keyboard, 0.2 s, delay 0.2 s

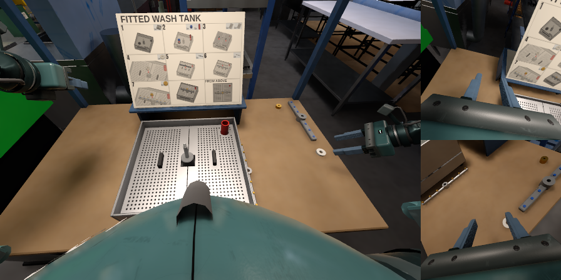R 446 424 336, -58 74 34, 51 0 86, 63. L -370 226 383, -7 63 77, 100 1 8, 40. Base. Head -4 50. Camera 535, 0 77 64, 100 0 0

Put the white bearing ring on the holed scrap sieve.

R> d6 f21 w11 e3 j1
